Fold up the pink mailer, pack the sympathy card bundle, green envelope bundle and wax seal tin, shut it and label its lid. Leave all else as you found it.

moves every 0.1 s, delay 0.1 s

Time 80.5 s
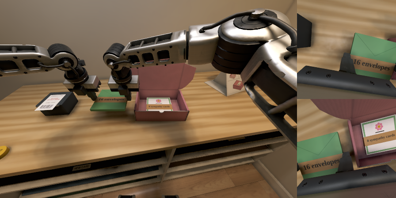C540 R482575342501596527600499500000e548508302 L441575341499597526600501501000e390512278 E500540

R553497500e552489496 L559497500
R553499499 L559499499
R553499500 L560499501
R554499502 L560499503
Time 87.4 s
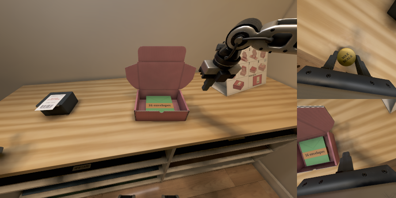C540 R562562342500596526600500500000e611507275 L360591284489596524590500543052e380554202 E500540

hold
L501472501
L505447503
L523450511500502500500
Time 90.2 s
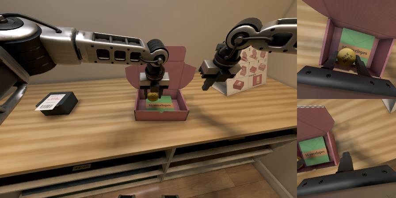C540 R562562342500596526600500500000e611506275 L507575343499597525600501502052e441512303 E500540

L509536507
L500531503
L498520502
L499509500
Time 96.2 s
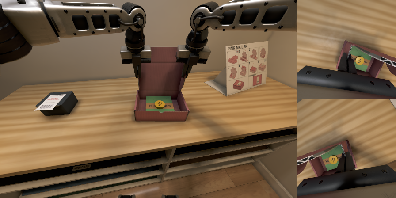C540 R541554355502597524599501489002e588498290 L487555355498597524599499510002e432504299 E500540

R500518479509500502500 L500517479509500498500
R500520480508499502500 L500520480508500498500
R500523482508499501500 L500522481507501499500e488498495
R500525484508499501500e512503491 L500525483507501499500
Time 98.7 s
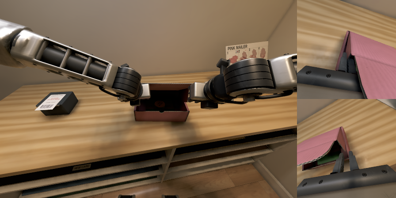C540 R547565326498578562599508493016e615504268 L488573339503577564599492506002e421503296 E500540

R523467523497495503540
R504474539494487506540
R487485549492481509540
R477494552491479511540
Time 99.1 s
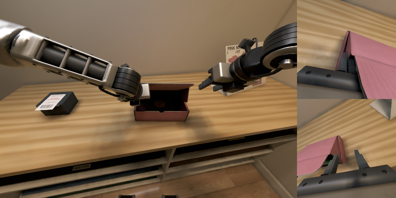C540 R557553335487581558599514503056e621510259 L488573339503577564599492506002e420503296 E500540

R469504546491479512537
R460517537491478512500
R455526529490478512500
R453531524490478512500
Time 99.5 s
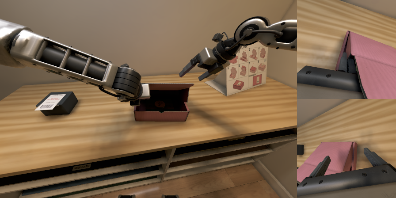C540 R542555355455582534588535532105e608512281 L488573339502577564599492506002e420503296 E500540

R454532521491478511500
R456530519492480510500
R461527515493483509500
R472525503496490506500
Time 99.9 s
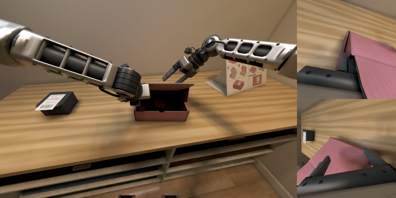C540 R525566363437577509571551549105e594522295 L488573339502577564599492506002e420503296 E500540

R483521493
R493513492
R499508495
hold
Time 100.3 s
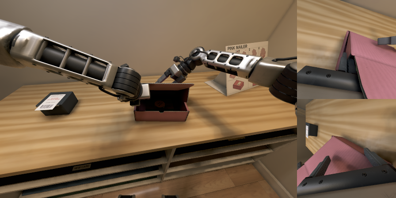C540 R517574362433574501563556553105e588528299 L488573339503577564599492506002e420503296 E500540

R500505497
hold
hold
L500505502497500500514
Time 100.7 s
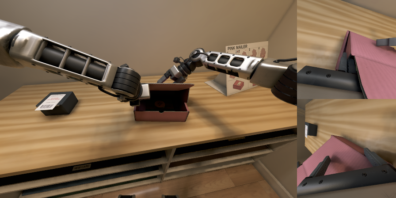C540 R517575362433574502563556554105e589528298 L488573339503577564599491506002e420503296 E500540

hold
hold
hold
L500498498
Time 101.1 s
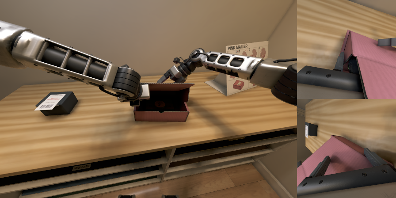C540 R516575361432574501563557553105e589529298 L488575339503578562599491506016e420504296 E500540

L500491488
L500483476
L500478470e497481490
L501478468496500501500
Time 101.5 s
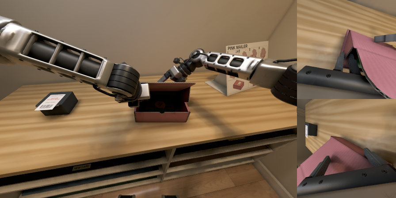C540 R517576361433574501563557553105e589529298 L488570332503578562599491506016e419501295 E500540

L507484464484502502500
L517489464472504503540
L533492476466505504540
L547494487467505503540
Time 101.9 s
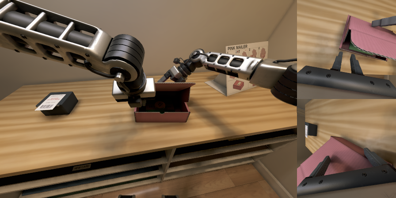C540 R517576361433574501563557553105e589529298 L495563317502595532600497504055e424496294 E500540

L555496493473504502540
L551496494482503501540
L530498495491501501516
L509500499
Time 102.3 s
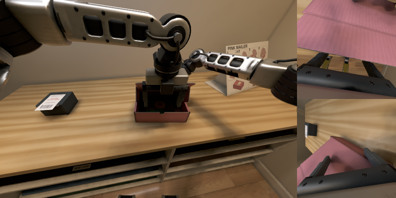C540 R517576361433574501563557552105e589529298 L513561314500600504600500499110e441500299 E500540

L500500501
hold
L500500503
L500499512
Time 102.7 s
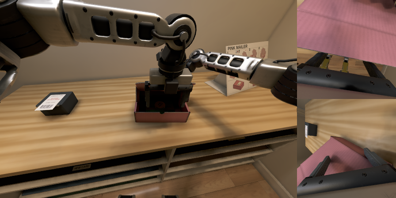C540 R517576361433574501563557553105e589529298 L514561315500600504600500500110e444501299 E500540

L501501518
L501508513
L500514504
L500515498
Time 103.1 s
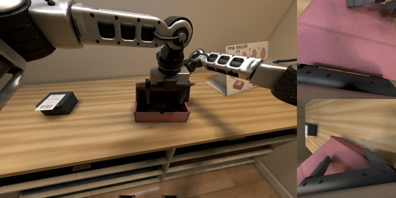C540 R517576361433574501563557552105e589529298 L515564320500600503600500500110e445503300 E500540

R500501498 L500515494
R500500498500499500500 L500520490
R501500499 L500525488
L500529491
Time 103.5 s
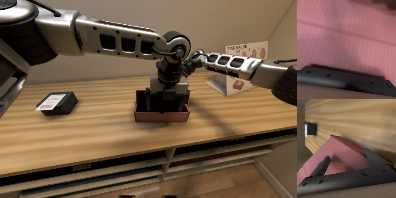C540 R517576361433574500563557553105e589529298 L515571316500600504600500500110e445506301 E500540

R500500499 L499532496
L499531502499499500500
L499526505
L500516507
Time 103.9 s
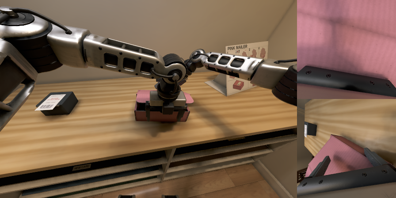C540 R517576362433574502563555554106e589529298 L515582314500600505600500499110e445509303 E500540

L499507506
hold
hold
hold
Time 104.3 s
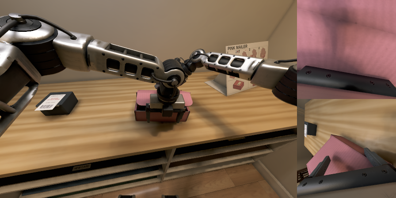C540 R517576361433574502563555554106e589529298 L515584315500600506600500499110e445511303 E500540

hold
R498501496 L499507507
L499513511
R498502496 L499515515
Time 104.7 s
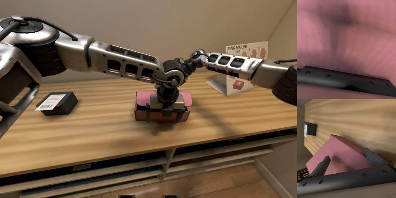C540 R517576362433574502563555555105e589529298 L515585316500600505600500499110e446512303 E500540

R498503496 L499513516
R498504496 L499512514
R498506496 L499513511
R498508496 L499511508
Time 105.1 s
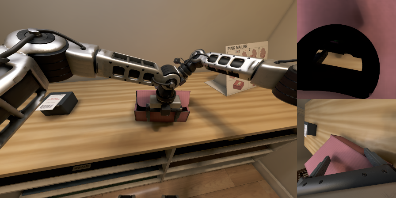C540 R517576361433574502563555554105e589529298 L515591321500600505600500499110e447516304 E500540

R499509497 L499510506
R499511497 L499510503
R499512497 L499512501
R499514496 L499513499
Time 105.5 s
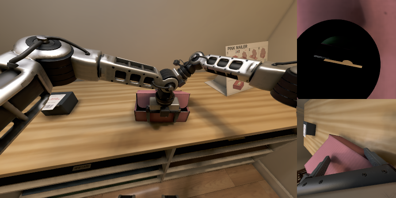C540 R517579361433574502563556554105e589530298 L515595323500600504600500499110e447519305 E500540

R499514496 L499511499
R499515497 L500506500
R500516497 L500502501
R500516496
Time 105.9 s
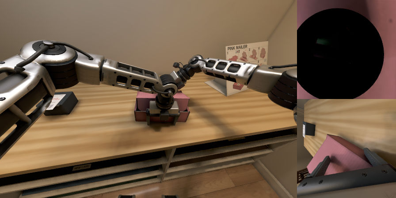C540 R517582362432573502562557553105e589533298 L515599322500600504600500499110e448521305 E500540

R500515496
hold
hold
hold
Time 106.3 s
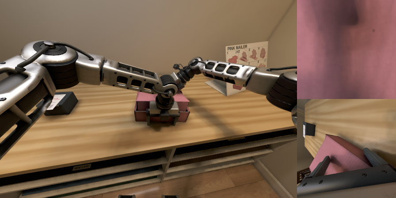C540 R517583362431572501562558553106e589533298 L515599322499600504600501499110e448521305 E500540

L500496495e499493499
L498490488
R500508499 L486471490
R501503500 L473453497
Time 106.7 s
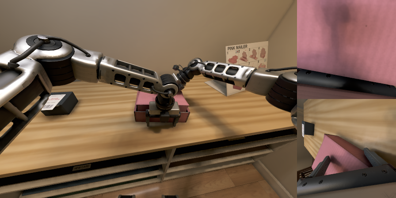C540 R517584361431573501562558553105e589534298 L514596318500600504600500500110e447518305 E500540

R505494500 L460449503
R511483500e506486497 L452456506499500500460e473485493
R514475500 L444466508500500500460e447485483
R513473499500501498500 L437475510501502500460e444488478
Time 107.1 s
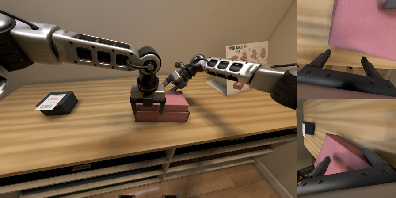C540 R520579361433574500563557553105e590531298 L496576320499600504600501500080e431508301 E500540

R506468494500506493500 L433483509504511505460
R500465486499511486460 L432489507508522511500
R495476473499517481460 L431496504510527514500
R491493462498520477460 L430502502511527514500
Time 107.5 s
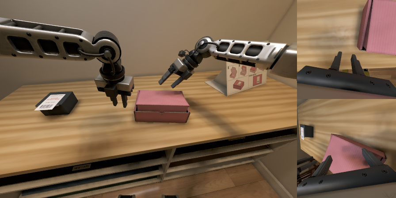C540 R522566357444583507576548545078e593520294 L467569323492599513597510480030e408504290 E500540

R490504458498522476465 L431505500511527514500e451509460
R488507458498522476500 L431506500511527513500e452515453
R487510458498522476500 L432506500510527513500e453523446
R488512461498521478500 L433506500510526513500
